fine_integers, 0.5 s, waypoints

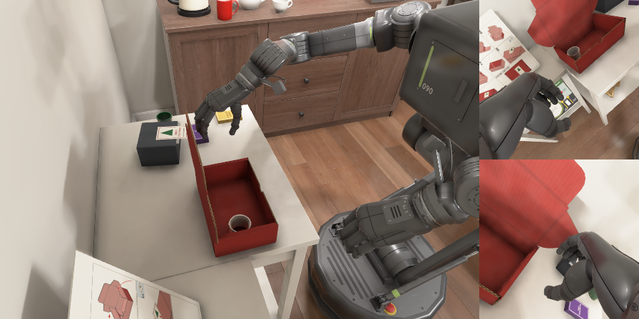R 605 -145 920, 21 3 -98, 97 13 21, 64, tips 15 7 125, 21 86 126, 4 87 126, -12 87 122, -27 90 109. L 410 240 916, -4 -17 -98, -97 26 0, 34, tips 15 -22 125, 21 -72 126, 4 -72 126, -12 -72 122, -27 -74 109. Base. Camera 736 518 1444, -20 -71 -68, -96 27 0
60455,-14460,91952,19688,22585,2468,6407,1466,731,12476,2097,8621,12557,366,8655,12567,-1247,8667,12172,-2739,8958,10905,41018,23991,91601,18267,-23796,1616,3450,1535,-2224,12465,2084,-7158,12571,415,-7191,12591,-1238,-7162,12192,-2704,-7438,10904,0,0,0

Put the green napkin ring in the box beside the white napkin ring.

69237,-32200,88483,18676,23524,2444,6609,1468,641,12475,2100,8794,12558,366,8795,12566,-1251,8863,12172,-2732,9061,10907,41044,23929,91606,18271,-23796,1601,3482,1526,-2242,12464,2087,-7152,12573,413,-7186,12595,-1241,-7155,12195,-2710,-7421,10904,1,2,2
